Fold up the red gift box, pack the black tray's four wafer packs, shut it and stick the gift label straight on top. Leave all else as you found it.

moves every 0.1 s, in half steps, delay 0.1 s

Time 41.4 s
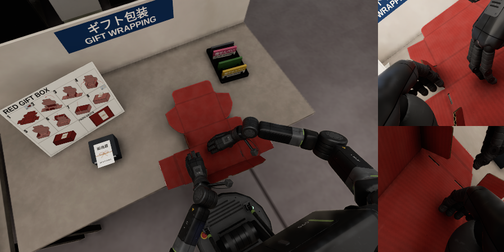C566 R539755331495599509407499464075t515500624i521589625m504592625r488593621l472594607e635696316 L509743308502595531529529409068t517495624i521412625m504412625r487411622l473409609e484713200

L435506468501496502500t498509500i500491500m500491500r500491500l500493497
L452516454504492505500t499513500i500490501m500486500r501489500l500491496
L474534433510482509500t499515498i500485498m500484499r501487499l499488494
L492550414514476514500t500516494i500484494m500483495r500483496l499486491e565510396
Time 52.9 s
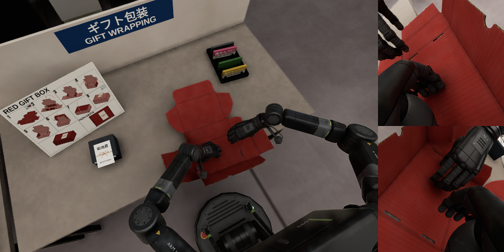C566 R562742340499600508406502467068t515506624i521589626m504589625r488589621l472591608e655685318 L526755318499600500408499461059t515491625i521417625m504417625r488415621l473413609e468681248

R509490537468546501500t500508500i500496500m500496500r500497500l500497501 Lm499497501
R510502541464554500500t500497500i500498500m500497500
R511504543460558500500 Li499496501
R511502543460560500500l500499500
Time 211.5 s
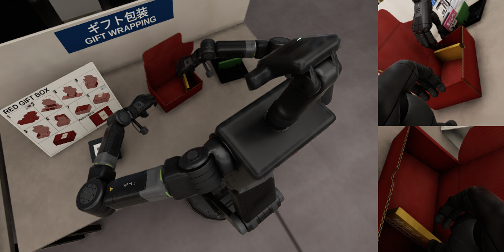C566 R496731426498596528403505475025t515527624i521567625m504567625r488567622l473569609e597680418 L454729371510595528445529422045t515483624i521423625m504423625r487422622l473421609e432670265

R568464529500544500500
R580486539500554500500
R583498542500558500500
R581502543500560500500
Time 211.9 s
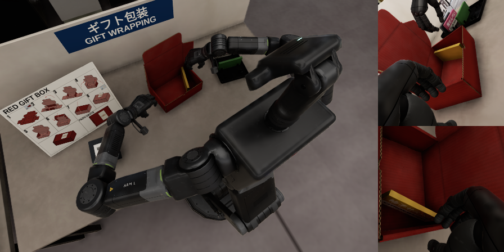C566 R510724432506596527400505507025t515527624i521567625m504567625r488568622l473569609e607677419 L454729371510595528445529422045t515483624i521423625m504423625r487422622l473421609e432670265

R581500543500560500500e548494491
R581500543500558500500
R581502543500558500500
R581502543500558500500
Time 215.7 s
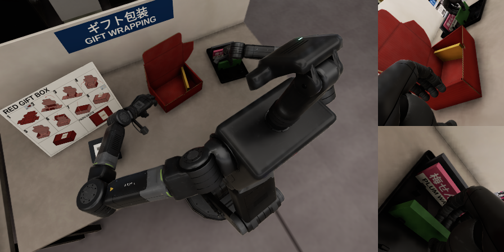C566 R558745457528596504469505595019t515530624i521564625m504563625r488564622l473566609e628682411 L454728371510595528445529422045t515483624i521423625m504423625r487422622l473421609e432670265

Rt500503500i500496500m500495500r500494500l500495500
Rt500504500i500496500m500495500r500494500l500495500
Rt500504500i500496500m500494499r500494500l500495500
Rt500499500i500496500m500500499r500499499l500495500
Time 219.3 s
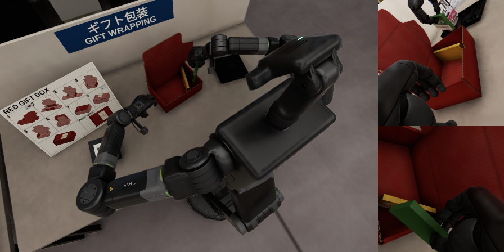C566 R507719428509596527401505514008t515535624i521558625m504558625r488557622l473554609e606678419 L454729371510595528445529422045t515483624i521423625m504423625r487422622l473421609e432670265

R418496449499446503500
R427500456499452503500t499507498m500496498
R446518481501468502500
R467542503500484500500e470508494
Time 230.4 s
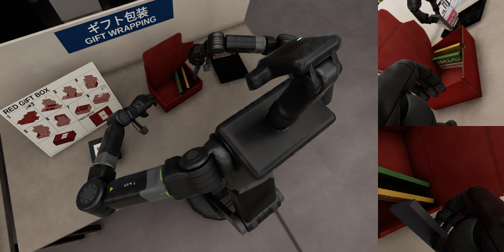C566 R508719431518595525404512525008t515535624i521558625m504558625r488556622l473555609e601677419 L454729371510595528445529422045t515483624i521423625m504423625r487422622l473421609e432670265

R405496430500450500500
R410496432501452502500
R420500442499456503500
R443518472498472501500
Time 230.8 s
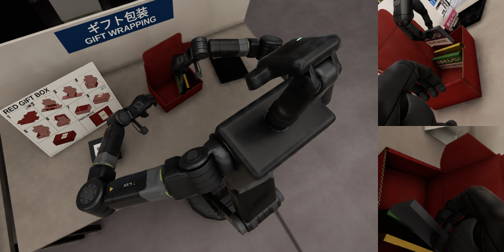C566 R487719416509595529401512489008t515535624i521558625m504558625r488556622l473555609e583678418 L454729371510595528445529422045t515483624i521423625m504423625r487422622l473421609e432670265

R466540499500488500500
R487556511
R498564507e500522487
R503566503501500502500e502522487
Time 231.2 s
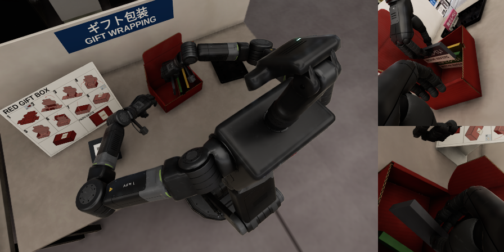C566 R478729414505595530404513476008t515535624i521558625m504558625r488556622l473555609e576681414 L454729371510595528445529422045t515483624i521423625m504423625r487422622l473421609e432670265

R501562502
R502554499
R502540499
R503526501
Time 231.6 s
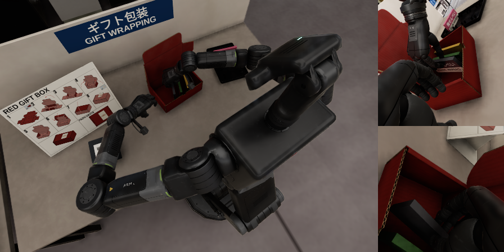C566 R478741414505595530404512475008t515535624i521558625m504558625r488556622l473555609e576686411 L454729371510595528445529422045t515483624i521423625m504423625r487422622l473421609e432670265

R503518501t499506499i500496499r500498499
R502508499t500502500i500499500m500499500r500499500
R502502499t500499500i500501500m500501500r500501500l500501500
Ri500502500m500502500r500502500l500502500
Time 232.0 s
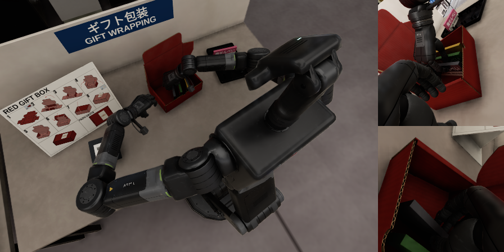C566 R477745414504595530404512475009t515534624i522558626m504558625r488556622l473555609e575687410 L454729371510595528445529422045t515483624i521423625m504423625r487422622l473421609e432670265

Rt500499500i500502500m500503500r500503500l500503500
Rt500498500i500503500m500503500r500503500l500503500
Rt500497500m500503500r500503500
hold
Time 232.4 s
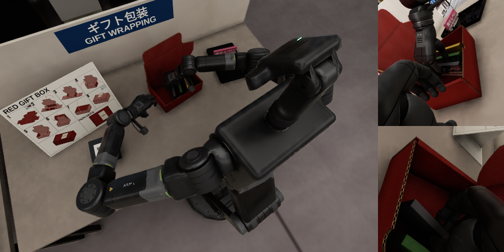C566 R478745414504595530404512476014t515532624i522561626m503561625r488559622l473558609e575687410 L454729371510595528445529422045t515483624i521423625m504423625r487422622l473421609e432670265

Rl500501500
Rt500501500i500501500m500501500r500504500l500505500
Rt500501500l500507500
Rt501500500
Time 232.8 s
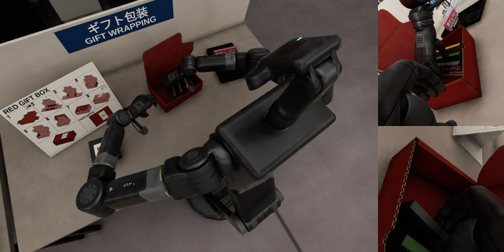C566 R478745414504595530404512476017t515530624i522563626m503563625r488563622l473562609e575687410 L454729371510595528445529422045t515483624i521423625m504423625r487422622l473421609e432670265

Rt500499500l499503500
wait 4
R504498501
hold
hold
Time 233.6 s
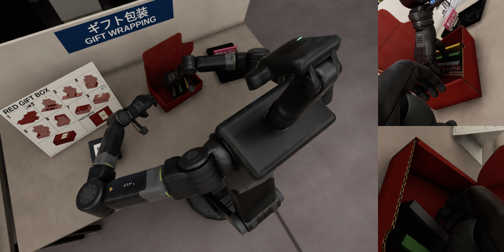C566 R478745414504595530404512476018t515530624i522563626m503563625r487564622l472566609e576687410 L454729371510595528445529422045t515483624i521423625m504423625r487422622l473421609e432670265

hold
R502482499
R504466499t500498500i499503500m501503501r500502500l500503500
R504450499t500496500i499504500m501504501r500504500l500504500
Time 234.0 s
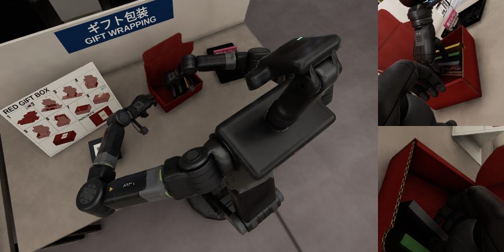C566 R478743414504595530404512475018t515530624i522563626m504563625r487564622l472566609e576687410 L454729371510595528445529422045t515483624i521423625m504423625r487422622l473421609e432670265

R509440497t500497500i500503500
R521424499500506500500m500502500
R537418508500516500500
R565444534501532502500
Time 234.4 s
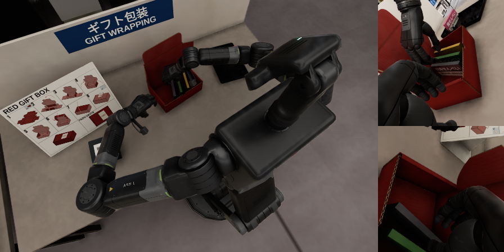C566 R481730414505595530403512479025t515527624i521567626m504567626r487568622l472570609e578682414 L454729371510595528445529422045t515483624i521423625m504423625r487422622l473421609e432670265

R590478557501546502500e577494519
R604498571501556502500e586500514
R603500574501558502500e583500506
R602502572501556502500
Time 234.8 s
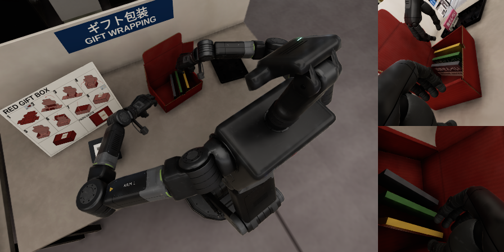C566 R499725426513595527401510513026t515527624i521567626m504567626r487568622l472570609e593680418 L454729371510595528445529422045t515483624i521423625m504423625r487422622l473421609e432670265

R602502572501556502500
R604504571501556502500
R603502574503556501500
R599502579503558501500
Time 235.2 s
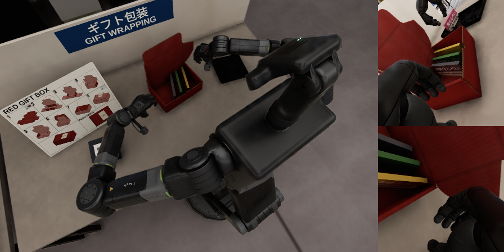C566 R521726441521596520415508552026t515527624i521567626m504567626r487568622l472570609e609681417 L454729371510595528445529422045t515483624i521423625m504423625r487422622l473421609e432670265

R594500585503558501500e542486498
R584500593503558501500
R574498599503556501500
R564500596501552502500
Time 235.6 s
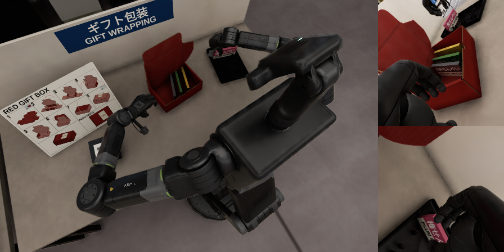C566 R540726460527596511444506583026t515527624i521567626m504567626r487568622l472570609e618678416 L454728371510595528445529422045t515483624i521423625m504423625r487422622l473421609e432670265

R555498589501546502500
R541498568503536501500
R526496544503522501500
R514496521502510499500
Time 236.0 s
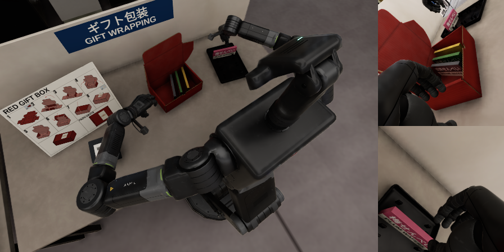C566 R551726477528596503472505596026t515527624i521567626m504568626r487568622l472570609e616678417 L454729371510595528445529422045t515483624i521423625m504423625r487422622l473421609e432670265

R504496505
hold
hold
hold
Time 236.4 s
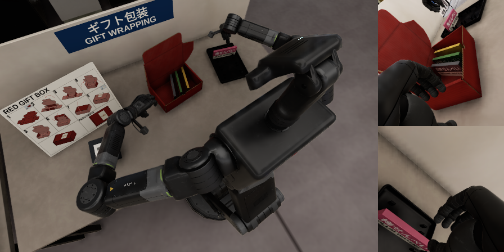C566 R552726479528596503474505596026t515527624i521567626m504568626r487568622l472570609e615677417 L454729371510595528445529422045t515483624i521423625m504423625r487422622l473421609e432670265

hold
hold
R499498498
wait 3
R501512497
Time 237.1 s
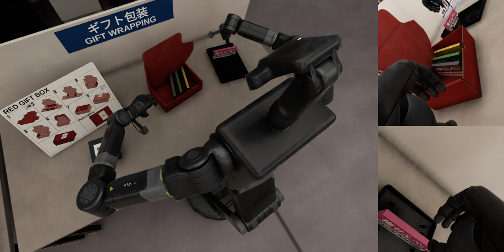C566 R551726479528596503474505596026t515527624i521567626m504568626r487568622l472570609e615678417 L454729371510595528445529422045t515483624i521423625m504423625r487422622l473421609e432670265

R501530497
R501548496
R501554496e495514493
R501554497
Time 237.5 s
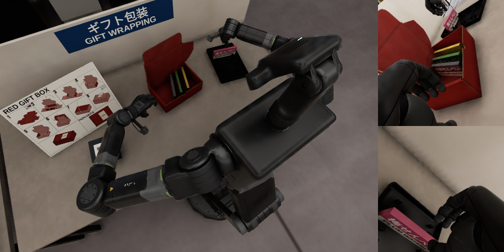C566 R551734478528596502474505596026t515527624i521567626m504568626r487568622l472570609e615680416 L454729371510595528445529422045t515483624i521423625m504423625r487422622l473421609e432670265

R502544499
R501538497
R501530497
R502516499
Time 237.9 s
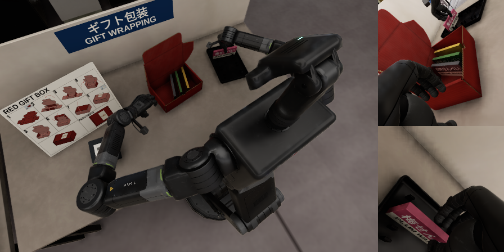C566 R551743478528596502474505596026t515527624i521567626m504568626r487568622l472570609e613683415 L454729371510595528445529422045t515483624i521423625m504423625r487422622l473421609e432670265

hold
hold
Rt500503500i500496500m500497500r500496500l500497500
Rt500505500i500494500m500494500r500494500l500495500
Rt500505500i500494500r500494500l500495500
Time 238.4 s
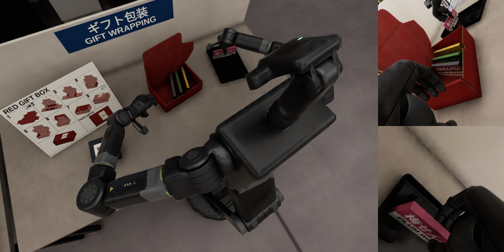C566 R551745478528596503474505596022t515528624i521565626m504566626r487566622l472568609e613684415 L454729371510595528445529422045t515483624i521423625m504423625r487422622l473421609e432670265

Rt500504500i500494500m500494500r500494500l500494500
Rt500504500i500494500m500494500r500494500l500494500
Rt500504500i500493500m500494500r500494499l500494500
Rt500499500i500498499m500494499r500494499l500494500
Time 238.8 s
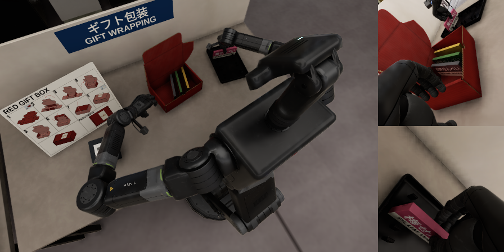C566 R551745478528596503474505596010t515533625i521558626m504558626r487558622l472561609e613684415 L454729371510595528445529422045t515483624i521423625m504423625r487422622l473421609e432670265

Rt500504499i499497499m500499499r500494500l500493500
Rt501510497i499496498
Rt501512496r500499499
R502496499t501512497i500495499m500498499r500497499
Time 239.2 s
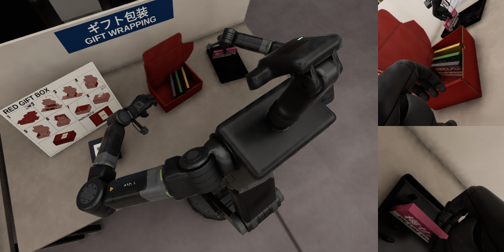C566 R551745478528596503474505596009t515532625i521556626m504557625r487553622l472553610e613684415 L454729371510595528445529422045t515483624i521423625m504423625r487422622l473421609e432670265

R502484499t500510497i500493498l500499500
R501466497t500509498m500497499r501497499
R499450498r501497499
R499436498
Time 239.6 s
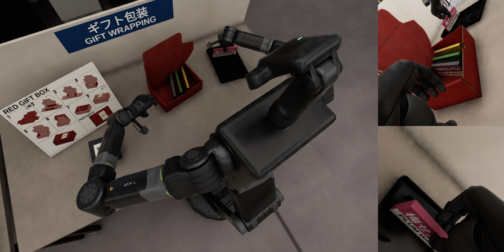C566 R551741478528596503474505596008t516533625i521557626m504556625r487553622l472552610e613683415 L454729371510595528445529422045t515483624i521423625m504423625r487422622l473421609e432670265

R499420498
R502412499
R502424499e507468514
R501446497
